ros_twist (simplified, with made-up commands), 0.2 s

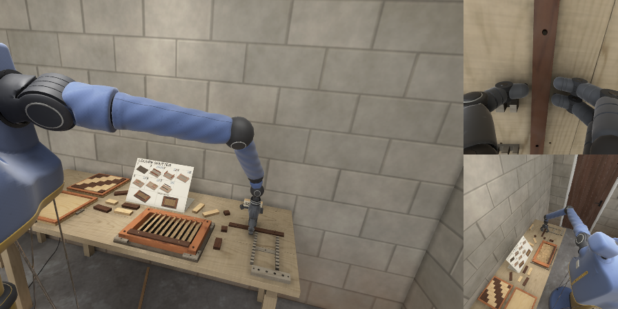R 404 -1002 4, 5 -1 -100, 94 -35 6, 37, tips 0 -30 158, 15 29 160, -15 29 160. Base. Camera -637 -641 790, 94 -18 -29, -16 -98 9

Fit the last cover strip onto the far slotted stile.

twist: {linear: {x: 0.000, y: 0.000, z: 0.000}, angular: {x: 0.00, y: 0.00, z: 0.00}}
gripper: {position: 0.029}
thumb: {thumb_x: 0.000, thumb_y: 0.024, thumb_z: 0.001}
index: {index_x: 0.000, index_y: -0.023, index_z: 0.000}
middle: {middle_x: 0.000, middle_y: -0.026, middle_z: -0.001}
cmd_vel: {linear: {x: 0.000, y: 0.000}, angular: {z: 0.00}}
